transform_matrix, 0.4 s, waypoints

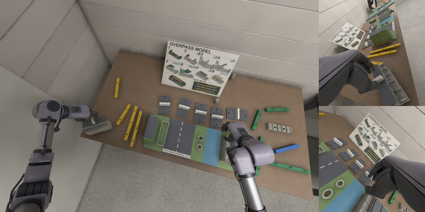R 349 -330 207, 0 0 -100, 100 0 0, 24, tips 15 27 124, 22 66 125, 5 66 125, -11 40 66, -27 38 59. L 440 384 155, 0 0 -100, -31 95 0, 30, tips 15 -24 124, 22 -69 126, 5 -70 126, -11 -40 66, -27 -38 60. Base. Head 0 69. Camera 216 0 935, 36 0 -93, 0 -100 0
right matrix: -0.001 1.000 -0.005 0.349 1.000 0.001 0.004 -0.330 0.004 -0.005 -1.000 0.207; gripper: 0.024; thumb: 0.015 0.027 0.124; index: 0.022 0.066 0.125; middle: 0.005 0.066 0.125; ring: -0.011 0.040 0.066; little: -0.027 0.038 0.059
left matrix: -0.951 -0.309 -0.005 0.440 -0.309 0.951 -0.001 0.384 0.005 0.001 -1.000 0.155; gripper: 0.030; thumb: 0.015 -0.024 0.124; index: 0.022 -0.069 0.126; middle: 0.005 -0.070 0.126; ring: -0.011 -0.040 0.066; little: -0.027 -0.038 0.060
base: 0.000 0.000 0.000
head: -0.002 1.200

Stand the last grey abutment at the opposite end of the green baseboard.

right matrix: 0.000 1.000 -0.004 0.349 1.000 0.000 0.004 -0.330 0.004 -0.004 -1.000 0.207; index: 0.022 0.067 0.125; middle: 0.005 0.067 0.125; ring: -0.012 0.040 0.065; little: -0.027 0.038 0.060
left matrix: -0.954 -0.301 0.004 0.440 -0.301 0.954 -0.001 0.383 -0.004 -0.002 -1.000 0.145; gripper: 0.026; thumb: 0.015 -0.027 0.125; index: 0.022 -0.065 0.126; middle: 0.005 -0.066 0.126; ring: -0.011 -0.039 0.066
head: -0.004 1.200
